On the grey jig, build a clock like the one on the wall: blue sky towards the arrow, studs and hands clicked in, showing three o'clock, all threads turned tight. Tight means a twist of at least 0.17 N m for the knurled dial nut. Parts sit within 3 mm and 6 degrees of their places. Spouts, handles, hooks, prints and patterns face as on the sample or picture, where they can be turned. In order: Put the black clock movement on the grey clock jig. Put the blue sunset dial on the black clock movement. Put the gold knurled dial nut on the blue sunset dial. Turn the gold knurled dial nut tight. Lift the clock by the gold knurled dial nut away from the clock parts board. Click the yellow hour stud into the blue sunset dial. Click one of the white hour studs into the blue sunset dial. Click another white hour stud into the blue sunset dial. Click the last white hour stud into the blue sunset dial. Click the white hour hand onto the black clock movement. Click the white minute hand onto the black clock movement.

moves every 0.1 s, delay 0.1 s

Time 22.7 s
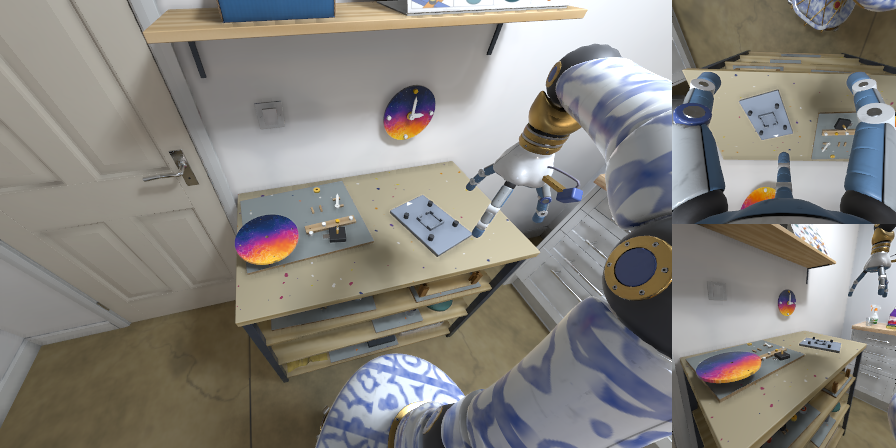C548 R583592344500600500404500526142t500418647i571541647m429541647e556533267

hold
B502502504
B506509515
B511517530
B516525544
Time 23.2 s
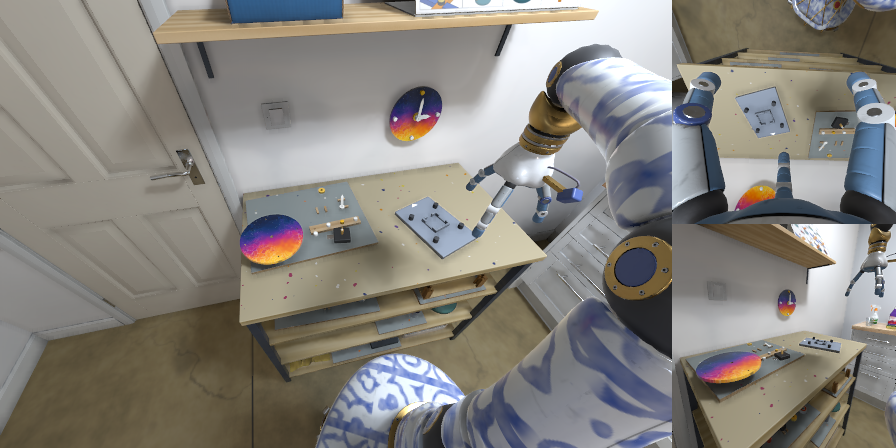C548 R583592344500600500404500526142t500418647i571541647m429541647e556533268

B520531555
B523536563
B525539569
B526541571
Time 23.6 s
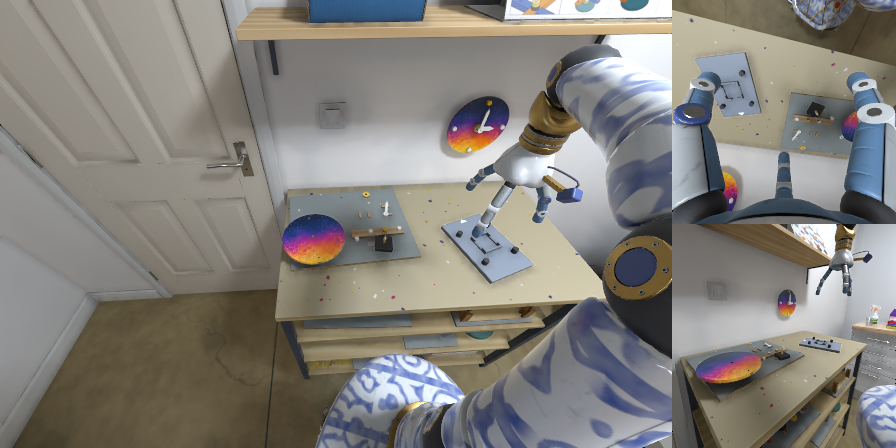C548 R583592344500600500404500526142t500418647i571541647m429541647e556533267

B525540568
B522536562
B519531554
B516524544
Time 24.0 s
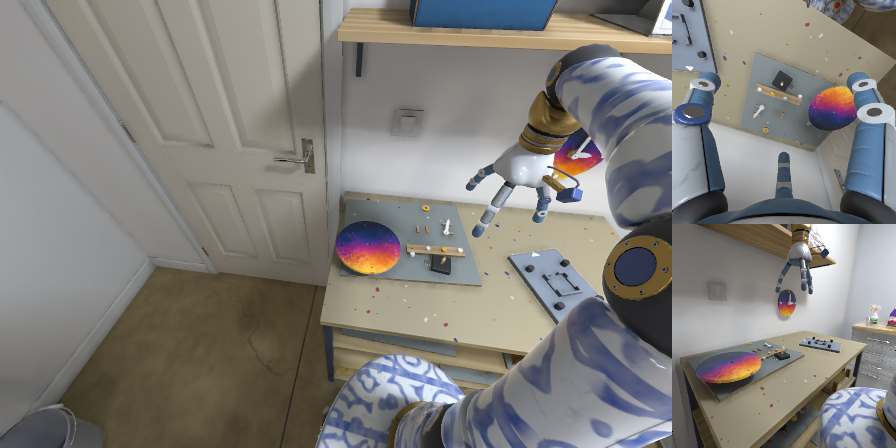C548 R583591344501600500404501526142t500418647i571541647m429541647e557533267

B511517530
B506509515
hold
hold
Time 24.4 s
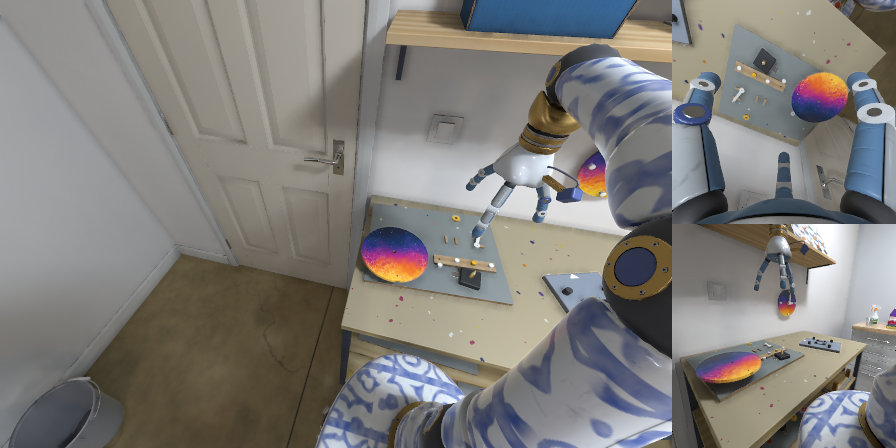C548 R583591344501600500404501526142t500418647i571541647m429541647e557533267

hold
hold
hold
hold
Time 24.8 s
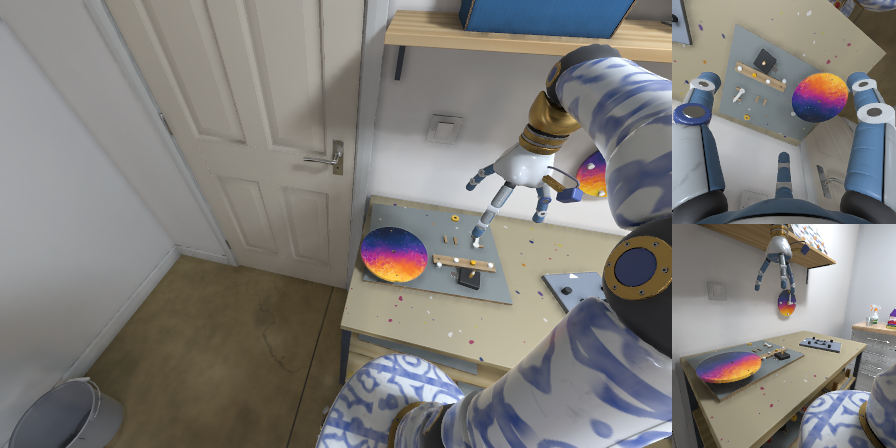C548 R583591344500600500404500526142t500418647i571541647m429541647e556533267

R503508500t500503500i497499500m503498500
R505518501t500509500i493496500m507496500
R509529501t500512500i490494500m510494500
R512538501t500510500i491494500m509495500
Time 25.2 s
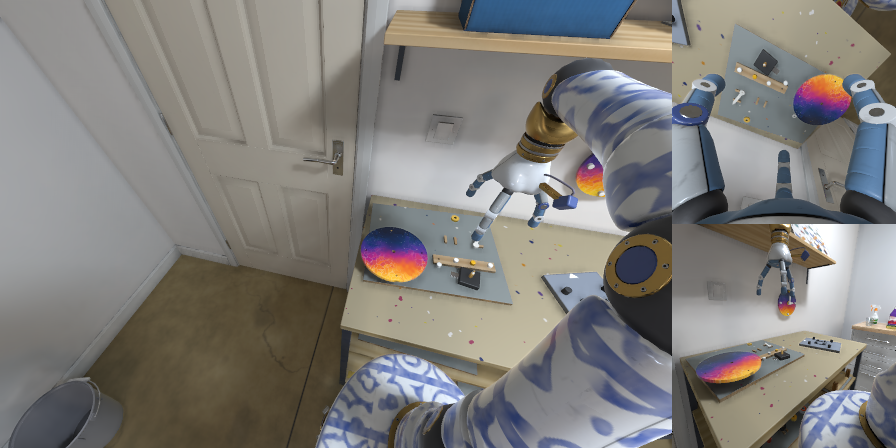C548 R586599344500600500404500527130t500427647i563537647m437537647e558534268

R514543502t500507500i491495500m509495500
R514545502t500505500i491495500m509495500
R514545501t500505500i491495500m509495500
R514545501t500506500i491495500m509495500
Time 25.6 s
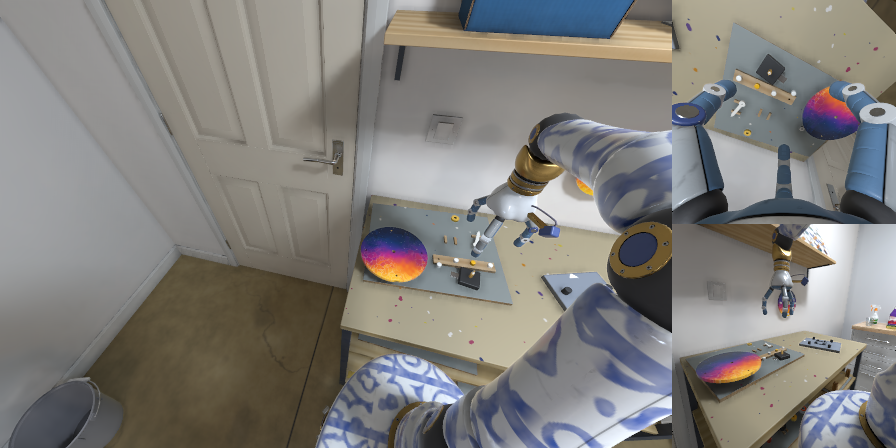C548 R592619345500600500404500526107t500436647i552530647m448530647e563536272

R514545502t500507500i491495500m509495500
R512543502t500508500i491495500m509495500
R510537501t500508500i490494500m510494500
R507531500t500508500i490494500m510494500
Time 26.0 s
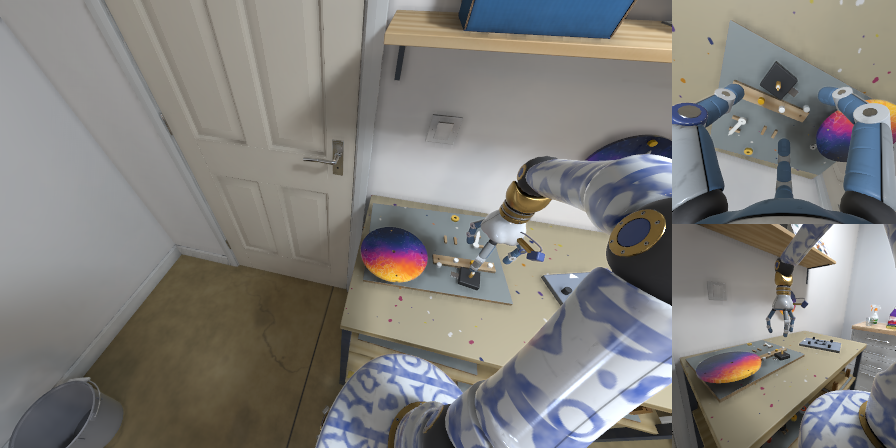C548 R598638346500600500404500526084t500445647i541524647m459524647e570540279

R503522500t500508500i490494500m510494500
R501513500t500508500i489494500m511494500
R500506499t500511500i489494500m511494500
Rt500512499i489493499m511493499
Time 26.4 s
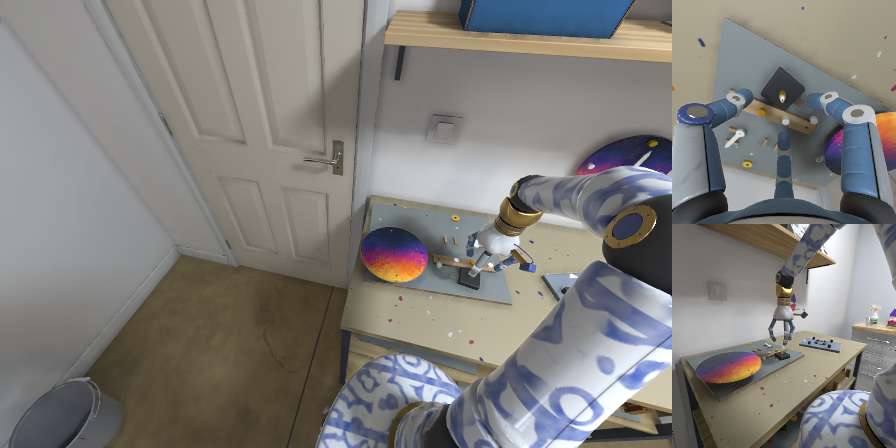C548 R599645346500600500404500526057t500456647i528517647m471517647e572542281

Rt500513499i489493499m511493499
Rt500513500i495497500m505497500
Rt500512500i496498500m504498500
Rt500511500i497499500m503499500
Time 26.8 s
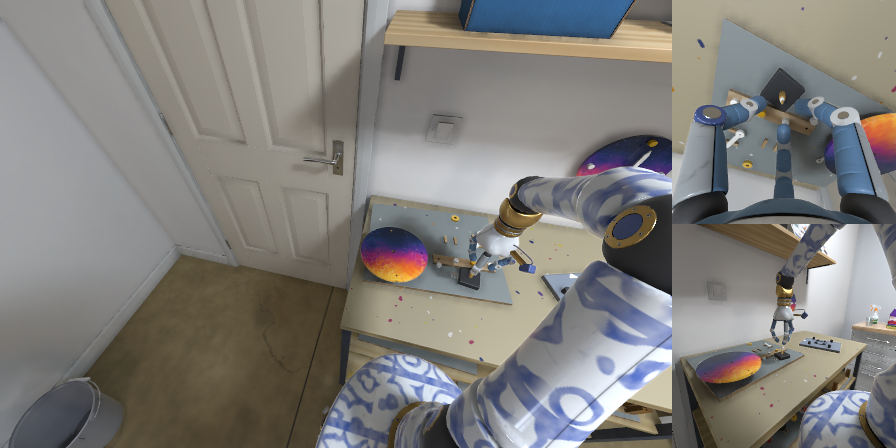C548 R599645346500600500404500526032t500473647i520511647m480511647e572542281

Rt500506497i488493495m512493495
Rt500501500i499499500m501499500
R500501501t500503500i497498499m503498499
R501506501t500512496i489494494m511494494
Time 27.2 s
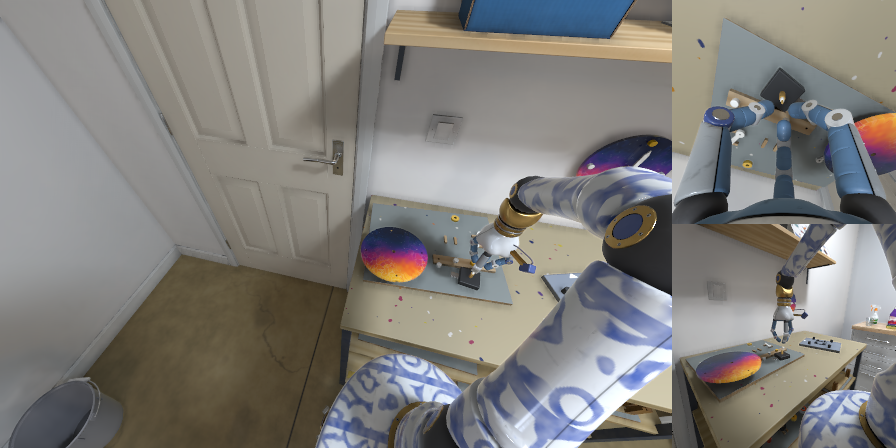C548 R599645346500600500404500526020t500479646i514508645m486508645e573542281

R501512501499500501500t500501500i503502501m497502501
R501518500t500497502
R501522500
R500519500
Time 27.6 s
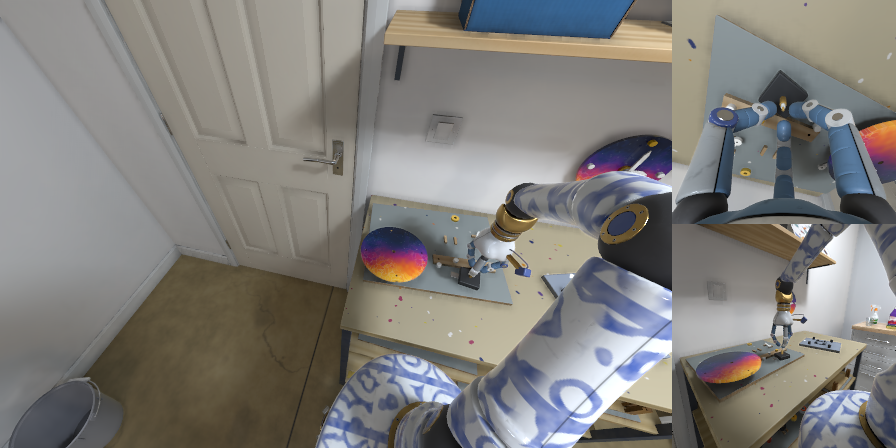C548 R599653346499600499404500527021t500480646i516509646m484509646e576544284

R500514500t500502500i499499501m501499501
R500509499t500505500i497498501m503498501
R500505500t500505500i496498500m504498500
Rt500505500i495497500m505497500
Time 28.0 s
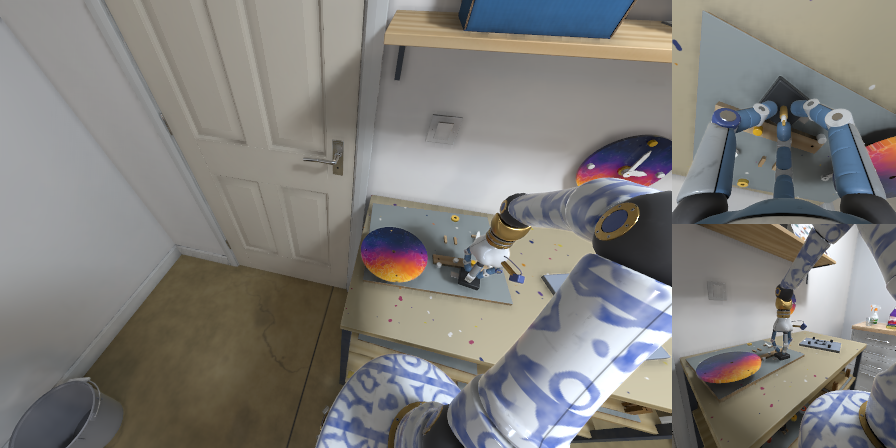C548 R599657346499600499404500526016t500484647i514508647m486508647e577546286

R500501500t500505500i495497500m505497500
Rt500505500i495497500m505497500
Rt500505500i495497500m505497500
Rt500501499i498499499m502499499
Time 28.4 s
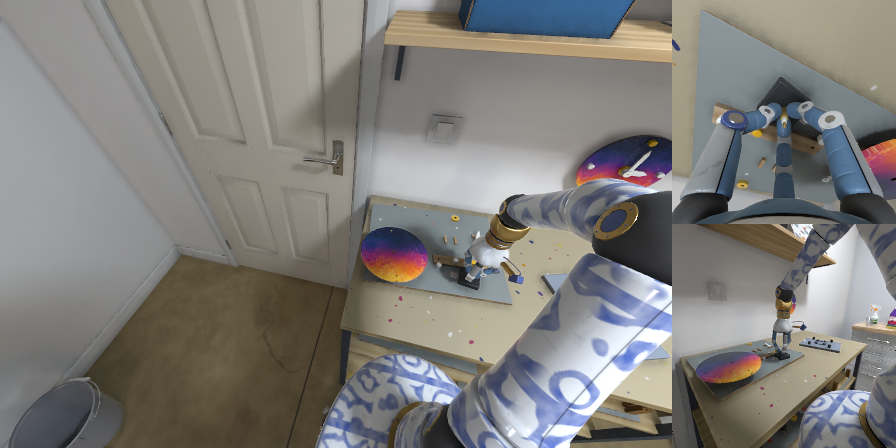C548 R599658346499600499404500526006t500489647i510506648m490506648e577546286

Rt500505497i493496495m507496495
R500499500t500509495i488493492m512493492
R502490499500501500500t500511494i486492491m514492491
R507482498500503500500
R522482493500509500500
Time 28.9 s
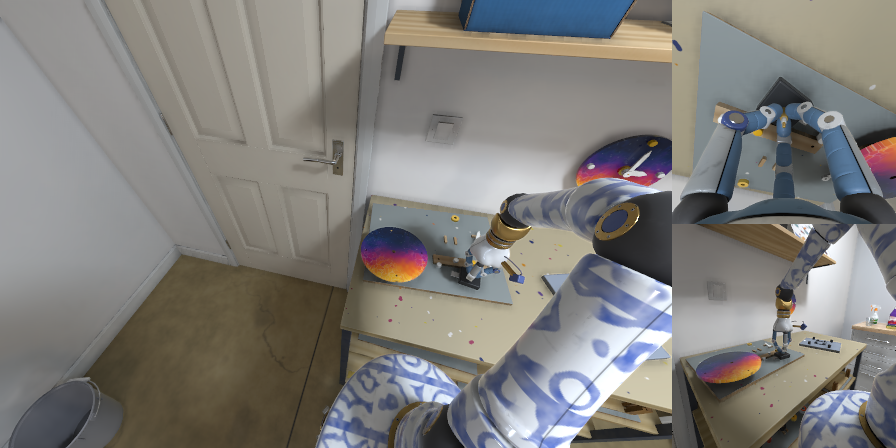C548 R600655346500600499404500528004t500490646i509505646m491505646e576545284

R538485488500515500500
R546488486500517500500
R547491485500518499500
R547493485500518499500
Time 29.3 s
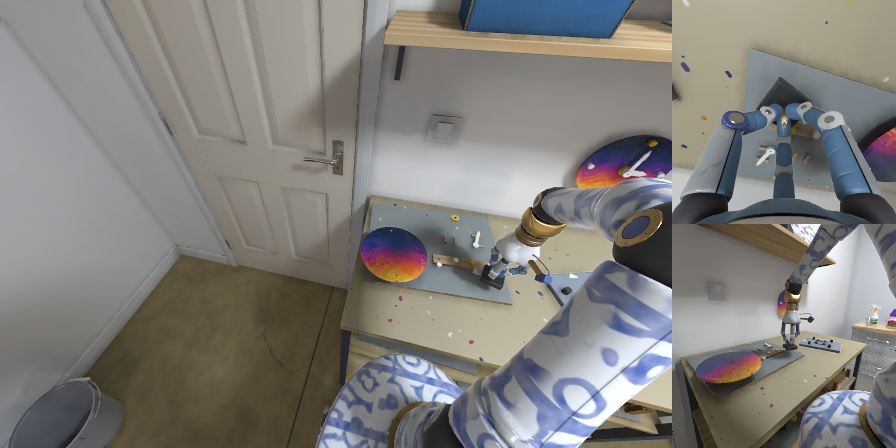C548 R616649340499600500412500548004t500490646i509505646m491505646e581545281

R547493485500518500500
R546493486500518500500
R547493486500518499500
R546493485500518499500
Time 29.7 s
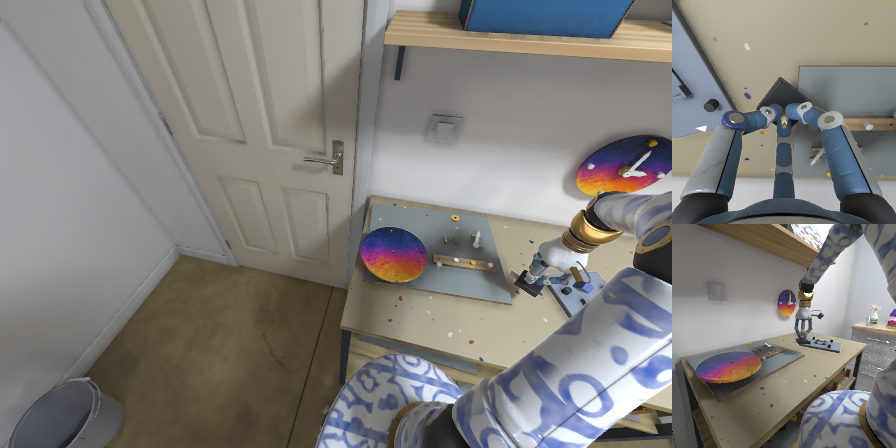C548 R637645334499600500429499571000t500493645i506504645m494503644e588550281

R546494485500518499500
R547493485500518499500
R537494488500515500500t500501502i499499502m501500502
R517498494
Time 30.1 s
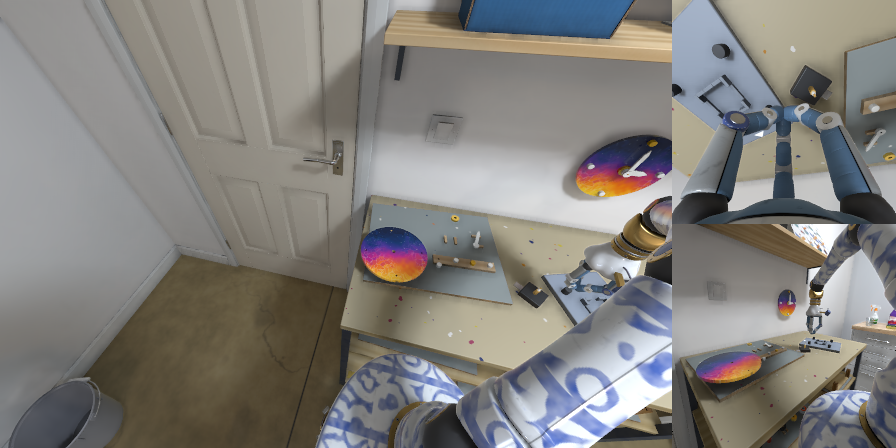C548 R657642327499600500451499587000t500492645i506503645m494503645e597556281

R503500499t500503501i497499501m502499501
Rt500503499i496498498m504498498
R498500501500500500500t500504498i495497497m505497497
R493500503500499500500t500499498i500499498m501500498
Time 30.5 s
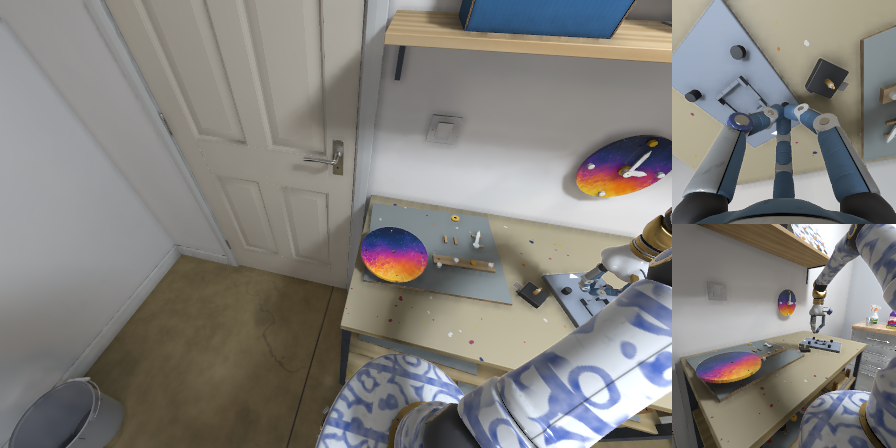C548 R660642326499600500454499589000t500492647i506504647m493504647e597557281

R486501506500498500500t500492499i507504499m493504499
R477504510500496500500t500489500i510506500m490506500
R472507513500495500500t500490500
R473508512500496500500t500495500i506503500
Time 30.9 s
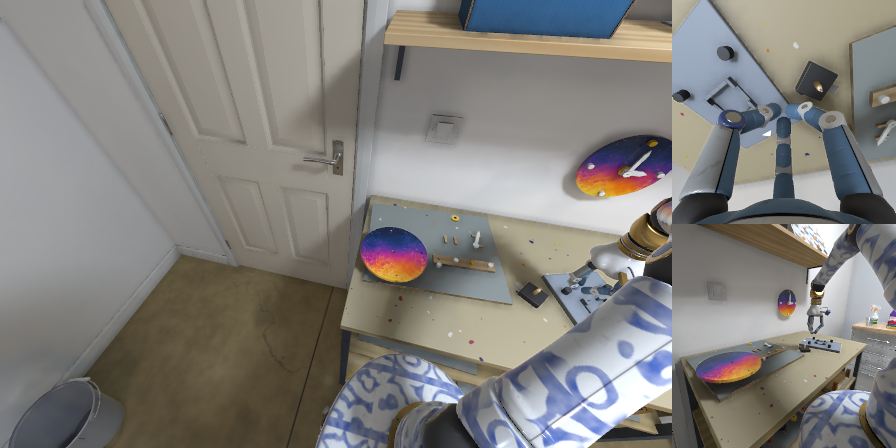C548 R652644330499600500451499587015t500483647i513508647m487507646e593554282

R479508510500497500500
R486507506500498500500m499501500
R492504504
R497502502
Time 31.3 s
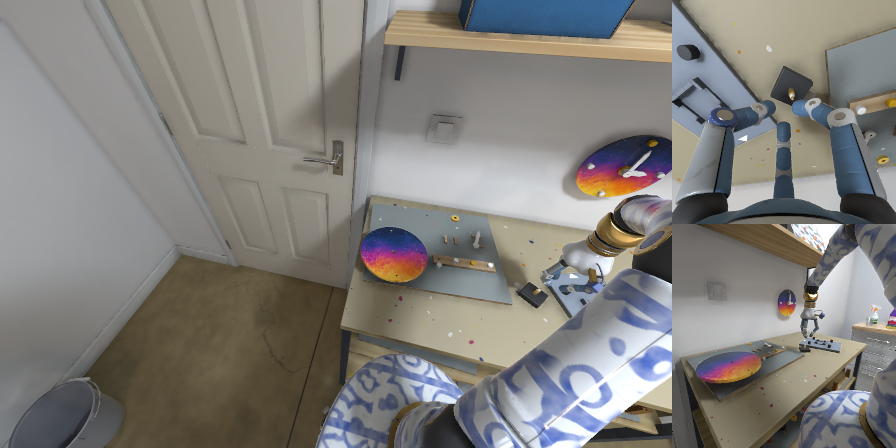C548 R644647333500600500447500585023t500480646i517510646m483510647e590552283

hold
hold
hold
hold
R498506500
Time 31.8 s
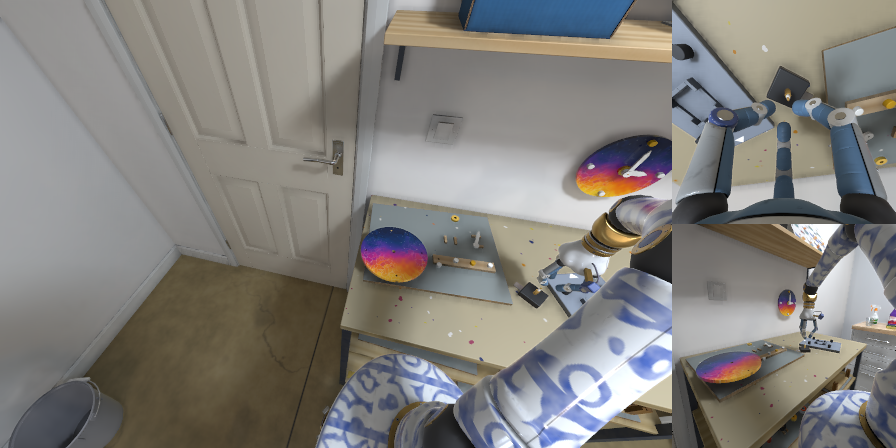C548 R644647334499600500447500585023t500480646i517510646m483510647e590552283

R496513500
R495519500
R496523500
R498520500
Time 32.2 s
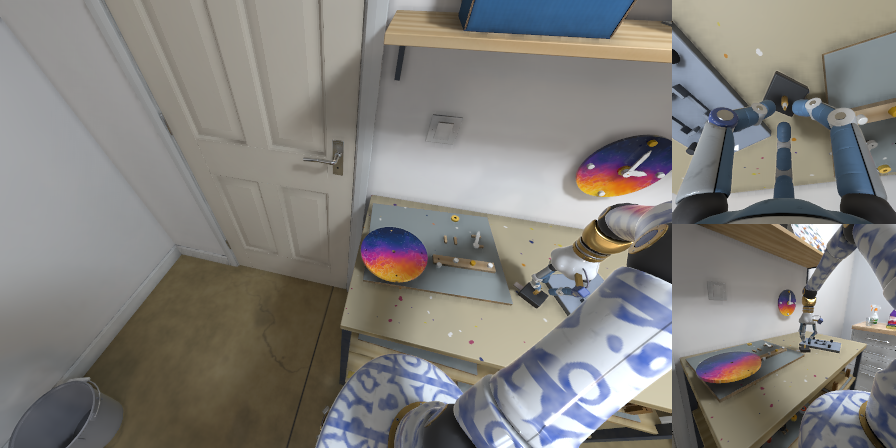C548 R642655334499600500447500585023t500480646i517510646m483510647e591554285

R499515500t500503500i498499500m503499500
R499509500t500505500i496498500m505497500
R500505500
R500502500t500505500i496498500m505497500
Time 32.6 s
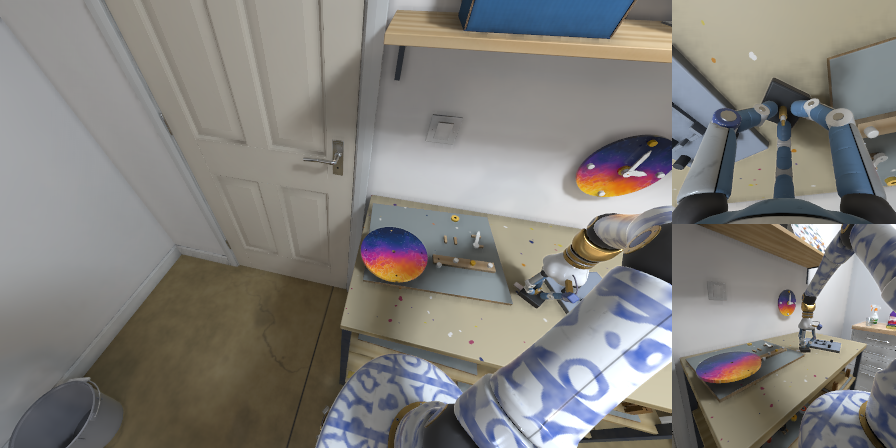C548 R642660334499600500447500585016t500484646i514508646m487508647e593556286

Rt500505500i496498500m505497500
R500500500t500505500i496498500m505497500
Rt500505500i496498500m505497499
Rt500499500i496498500m500499499
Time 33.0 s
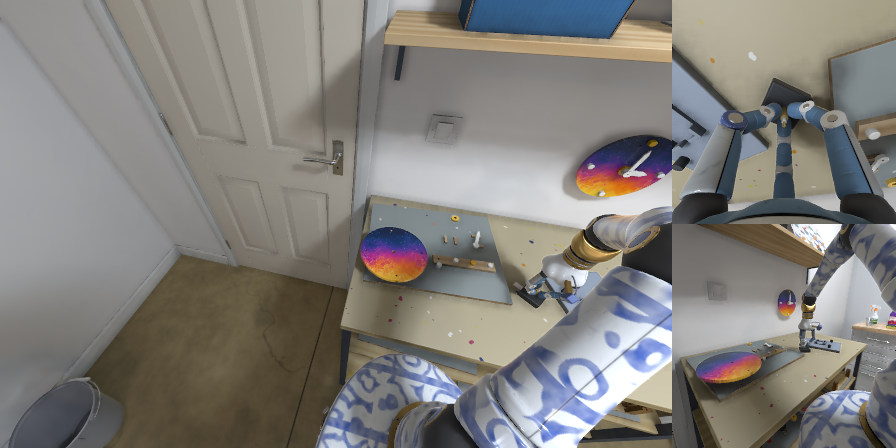C548 R642660334499600500447500585007t500489647i511506647m491506648e593556286

Rt500503499i497498499m504497498
Rt500508496i492495495m511493494
Rt500511495i489494493m514492492
hold
Rt500510495
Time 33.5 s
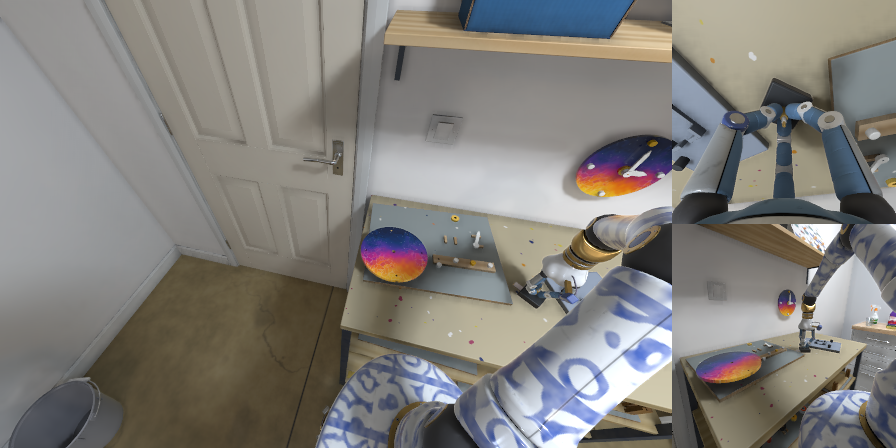C548 R642661334499600500447500585004t500490647i509505646m492505647e593556286

hold
hold
R500491500t500505498i495497497m506496497
R500482500t500499500i499500500m500499500
R500475500i501500500m499500500
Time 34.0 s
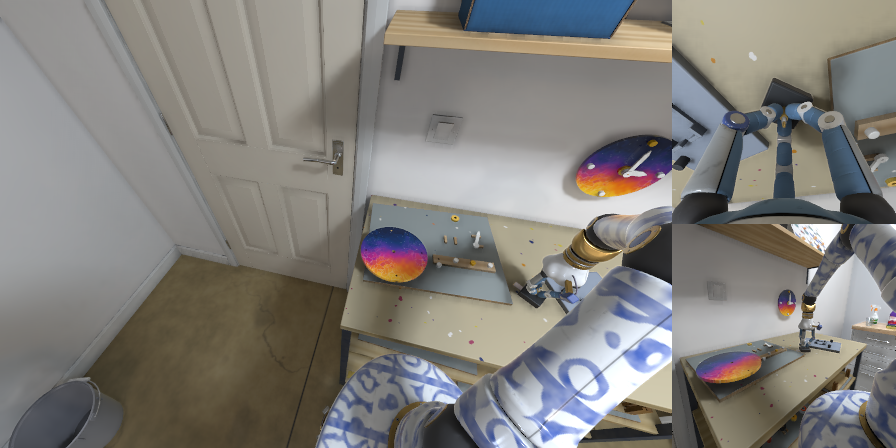C548 R642658334499600500447500585005t500489647i510506647m491506647e591554285

R500473500t500499500i501501500m499501500
R500480500500500501500t500498499i502501499m499501499
R500488501t500497499i502501499m498501499
Rt500492500i507504500m493504500
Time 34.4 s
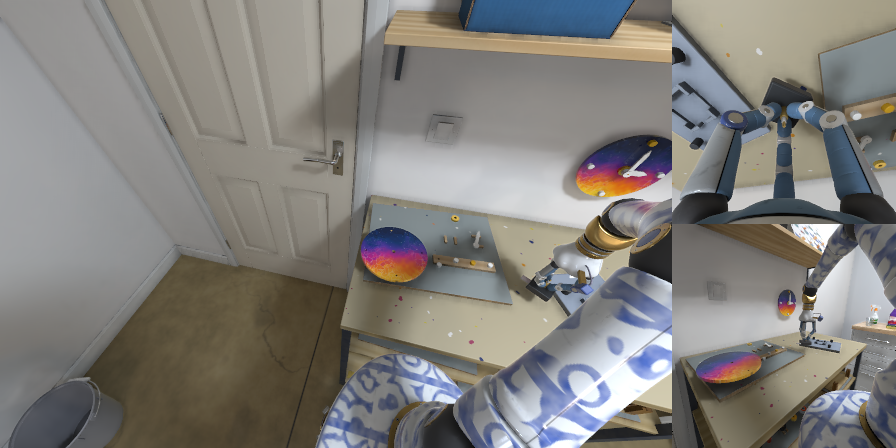C548 R642648334499600500447499585010t500487647i511507646m490507647e589552283

R500499500i506503500m493504500
R500500499t500496500m495502500
hold
hold
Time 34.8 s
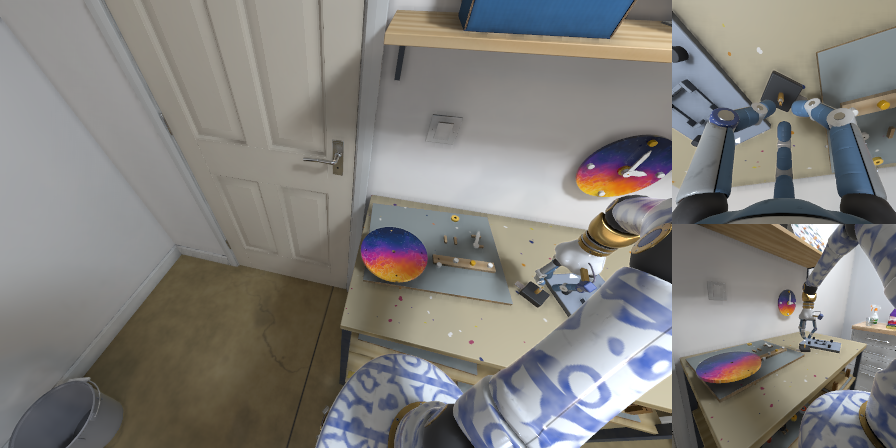C548 R642648334499600500447499585023t500480647i517510646m483510647e589552283

hold
R502506500
R503513501
R503519501
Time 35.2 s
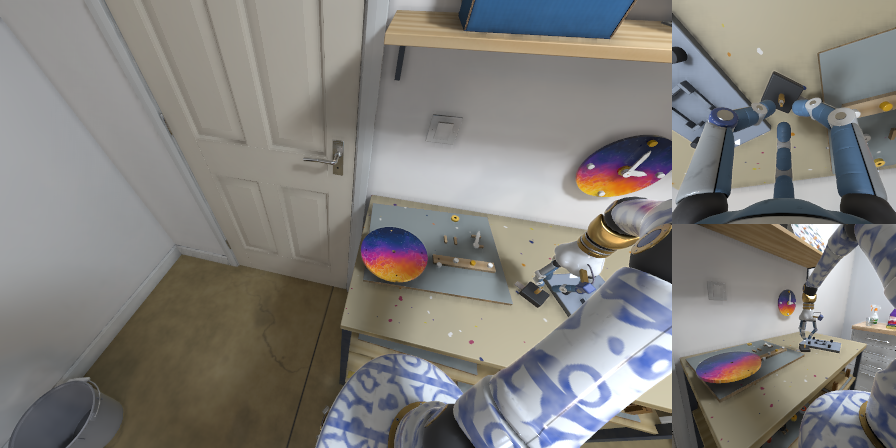C548 R642650334499600500447499585024t500480647i517510646m483510647e591553284

R502522501
R501520500
R500515500t500503500i498499501m503498500
R500509500t500505500i497498501m505497500
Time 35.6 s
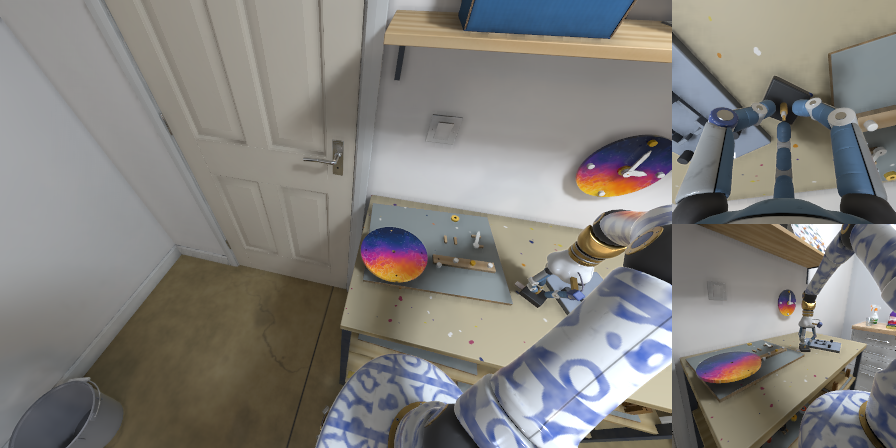C548 R643659334499600500447499585023t500481647i517510646m483509647e593556286

R500505500t500505500i496498500m505497500
Rt500505500i495497500m505497500
Rt500505500i495497500m505497500
Rt500505500i495497500m505497500
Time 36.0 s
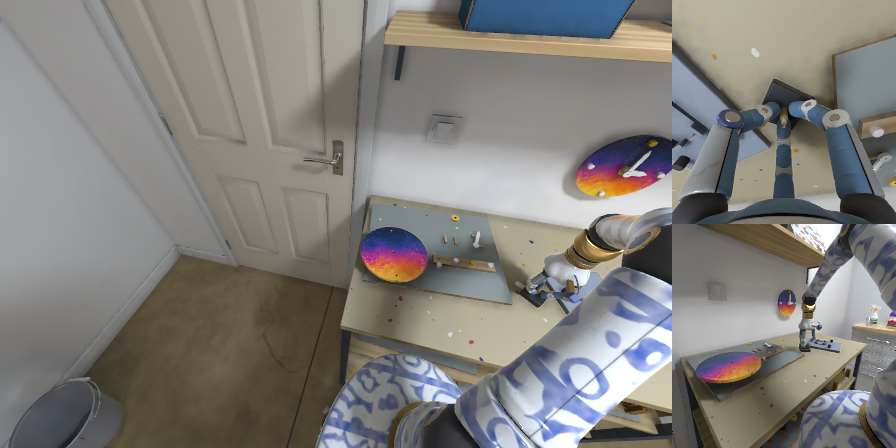C548 R643660334499600500447499585010t500487647i512507647m489506647e594557286

Rt500505500i495497499m506497499
Rt500501499i498499499m503499498
Rt500505497i492496496m508495495
R500499500t500510494i486492491m514491491
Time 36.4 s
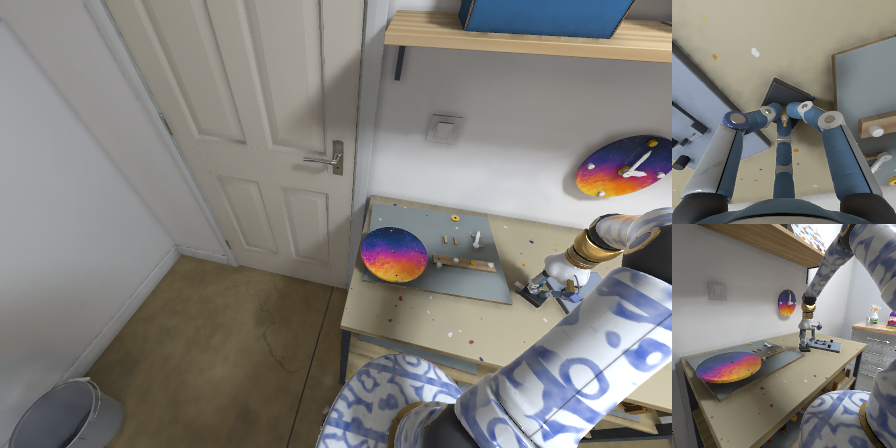C548 R643660334499600500447499585006t500489647i510506647m491505647e594557286

R501492500t500513493i483490489m517490489
R504484499500502500500i484491489
R515479494500507500500m517491489
R527478489500512500500
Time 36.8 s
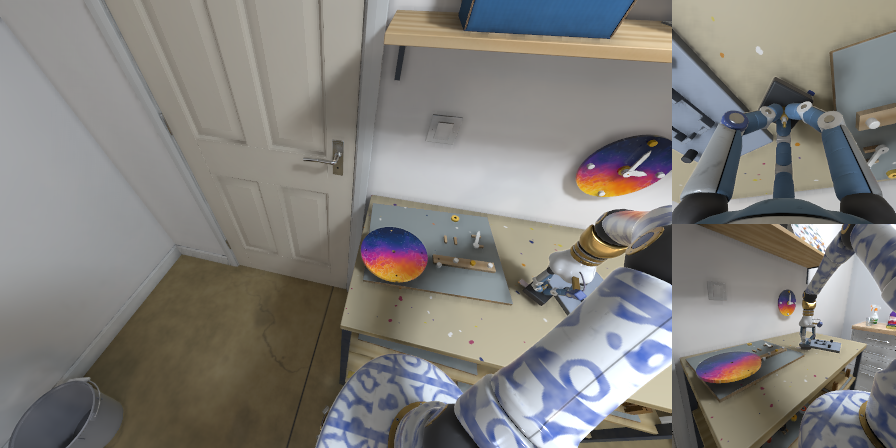C548 R646654333499600500451499587004t500490646i509505646m492504647e593556284

R534480486500514500500t500509496i489494494m512493493
R537483486500516499500t500510495i488493493m514493492
R537485486499516499500t500511494i486492491m515492490
R536485486499516499500t500513493i484491490m517491489
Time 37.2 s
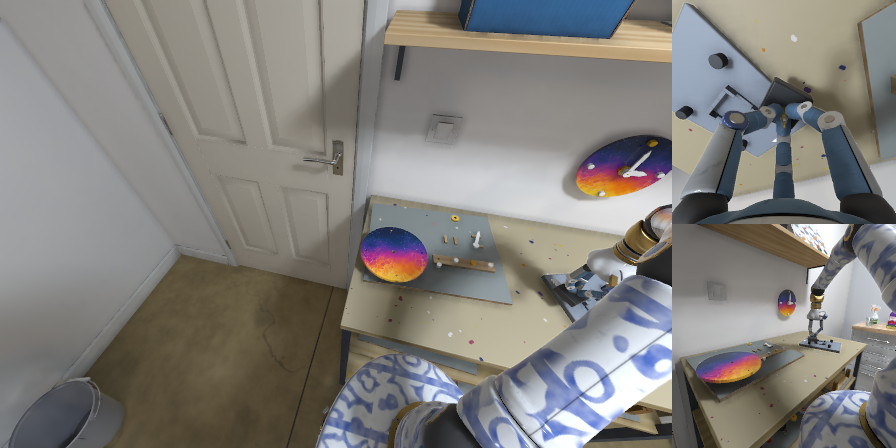C548 R662646327499600500473500596004t500490646i509505646m492505647e599559283

R536486486500516499500
R535488486500515500500
R530493488500513500500
R524499490499511499500
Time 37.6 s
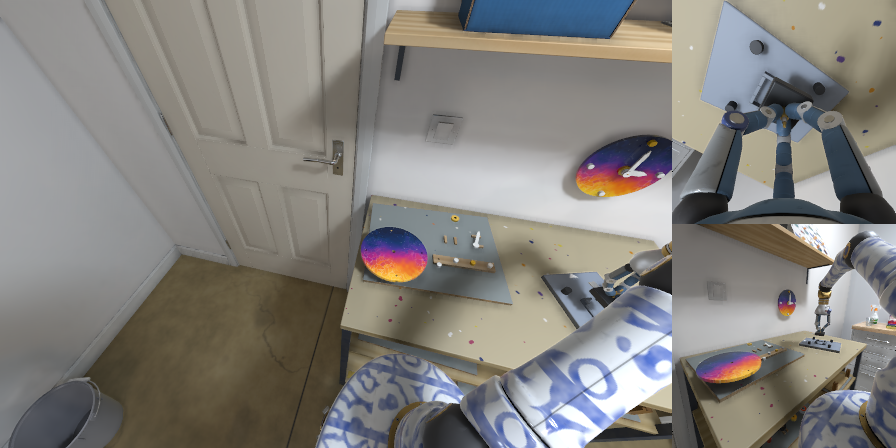C548 R677641321499600500496500600004t500490646i509505646m492505647e606568283

R513505495
R504508499500502499500
R500505500
R500502500
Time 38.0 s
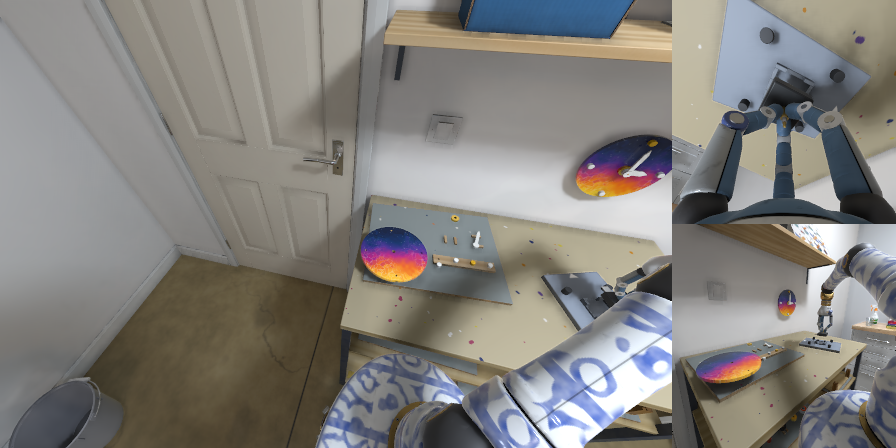C548 R680644319500600500502500600004t500490646i509505646m492505647e608571283

hold
hold
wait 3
R500502500502499502500
R500504500504498503500
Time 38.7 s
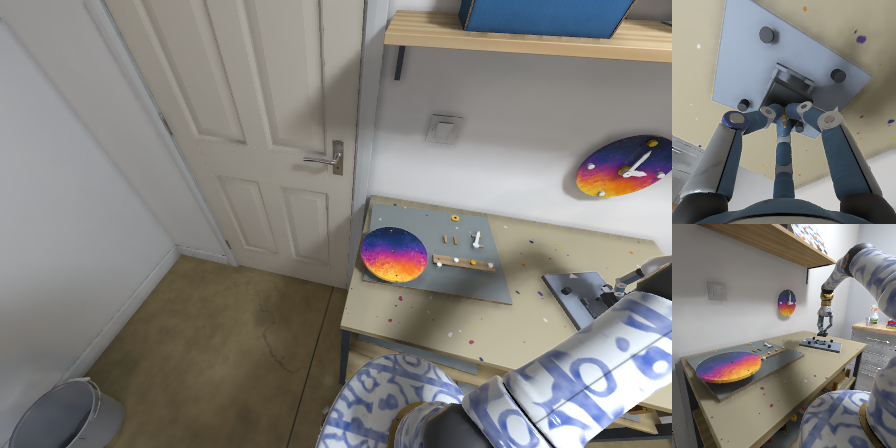C548 R680644320500600500501500600004t500490646i509505646m492505647e609572283

R500507500505498503500
R499508501505498504500
R500509501506498504500
R501510501506498504500
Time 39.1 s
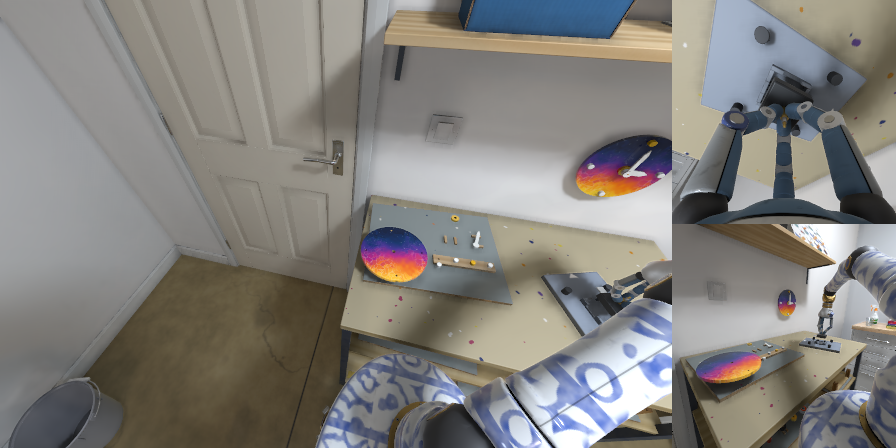C548 R680647320494600507498493600004t500490646i509505646m492505647e612574280

R500510500504499503500
R500510500
R501506499501500501500
R502503498
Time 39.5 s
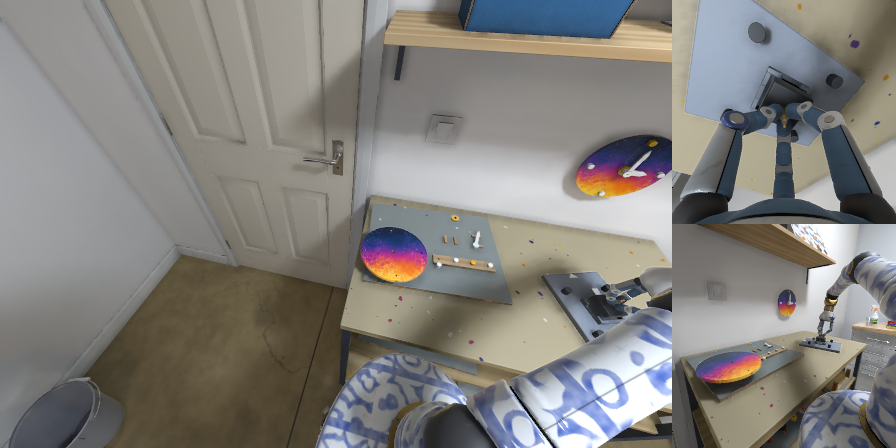C548 R680652320491599512497487599004t500490646i509505646m492505647e614577279

R503501497500500500500
R503501497
R501501498499500498500
R499502500497500497500
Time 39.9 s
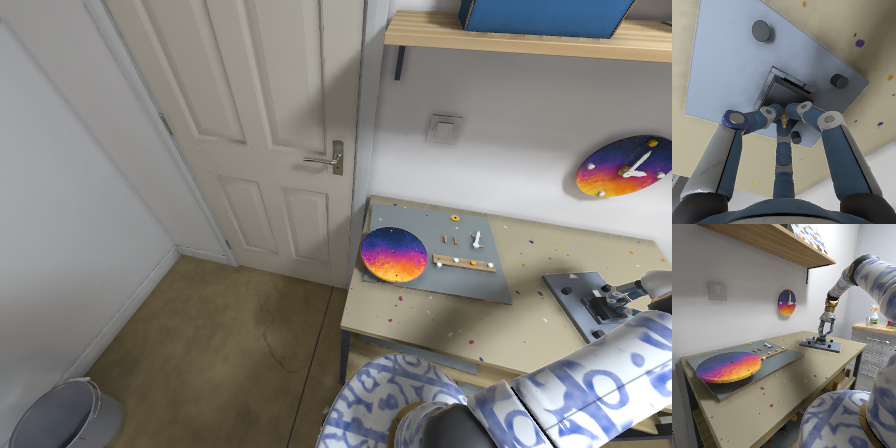C548 R681653319491599512497487599004t500490646i509505646m492505647e614577278

R498502501496500496500t500508496i489493494m511492493
R498504502496500495500
R498503502496500495500i489493493
R498503501496500495500
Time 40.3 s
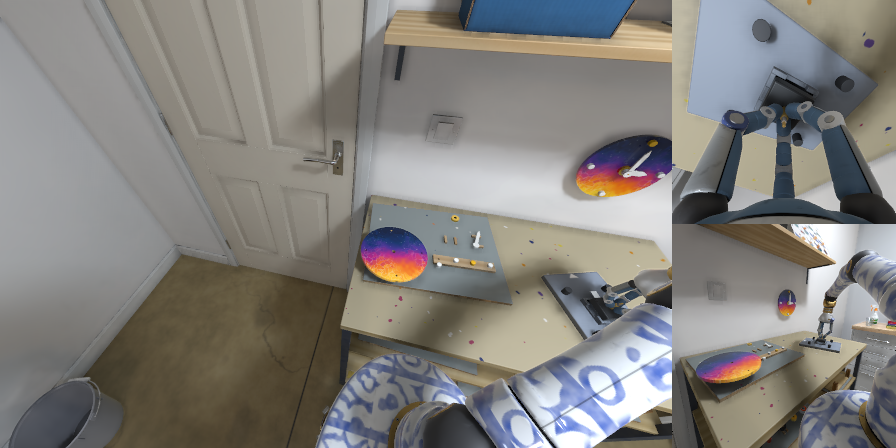C548 R681654320497600507497493600004t500490646i510505647m492504647e611574281

R498503501497500496500
R498503501498500498500
R498503502
R499503501499500500500
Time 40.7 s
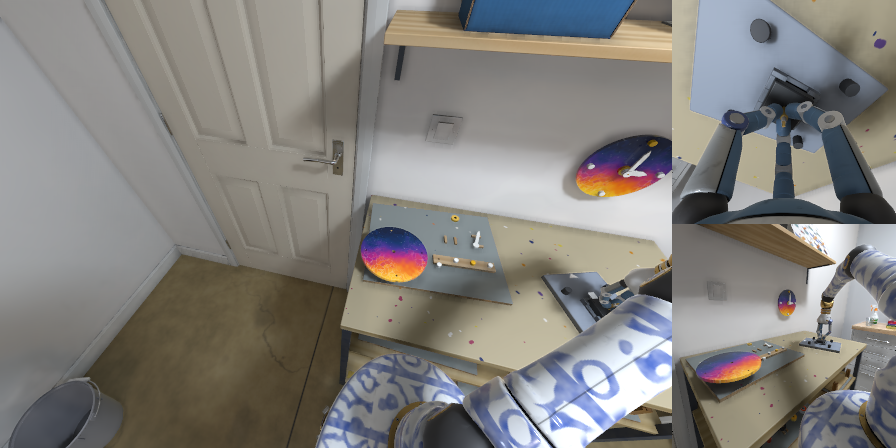C548 R680656320502600503496497600004t500490646i510505646m491504647e609572283

R499501500
hold
hold
Rt500507496i491495495m509495494
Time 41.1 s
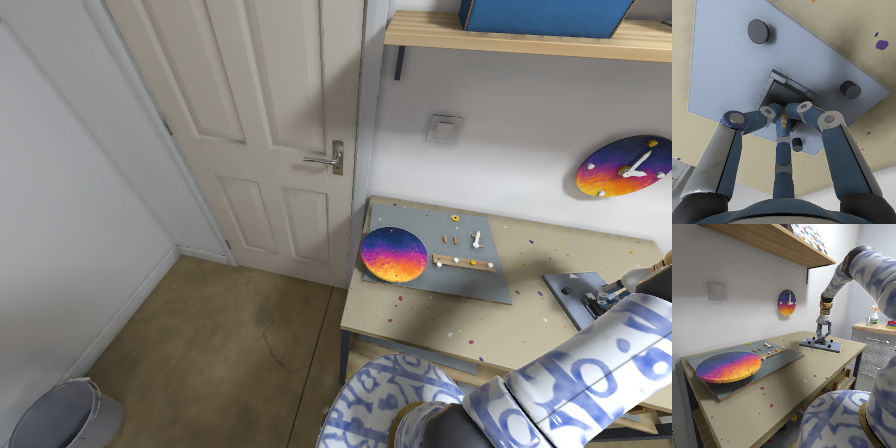C548 R680656320502600502496498600004t500490646i509505646m491504647e609573283

R500499500t500502499i497498499m503498499
Rt500499500i501500500m499500500
R500499500t500499500i501501500m499500500
Rt500498500i502501500m499501500
Ri502501499m498501499
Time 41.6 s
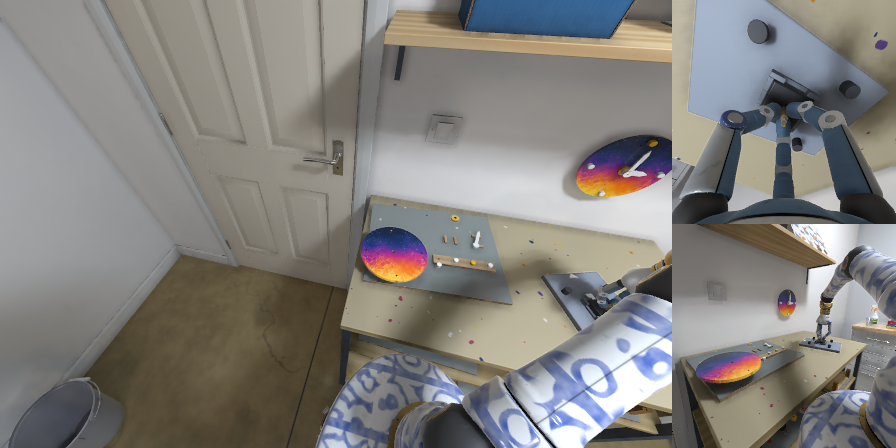C548 R680656321502600502496498600008t500488647i511506647m489505647e609573283

Rt500495499i504503499m495503499
R499494500t500490500i509505500m491506500
R499485500t500489500i510506500m490507500
R490478502500497497500t500492500
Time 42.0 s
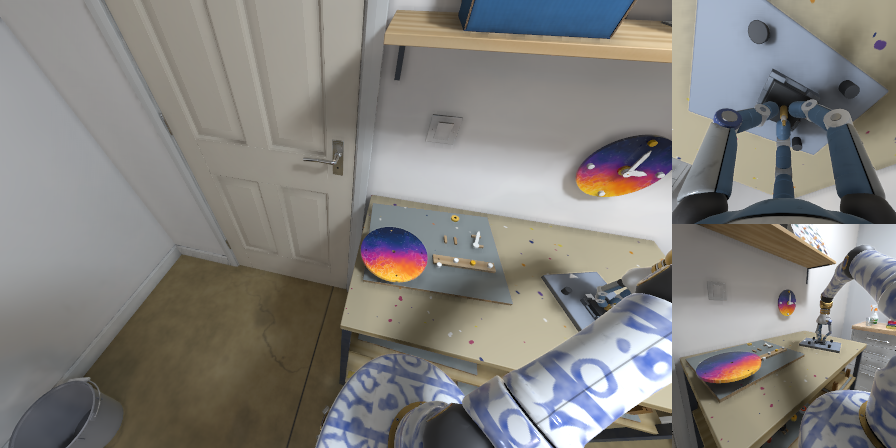C548 R680654320502600502496498600023t500480646i517509646m483509647e609571283

R473477506499493493500t500496500i504503500
R458481510499490490500
R451489512498488489500
R449495513497487488500
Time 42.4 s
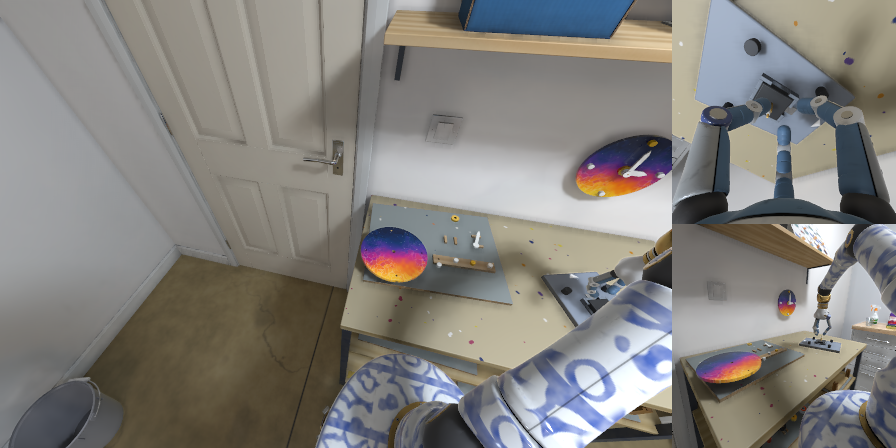C548 R667646324514599502484500599035t500474647i522513646m478513647e592553282

R448497513497487488500
R447498512497488488500
R448498512496488488500
R448498513494488489500
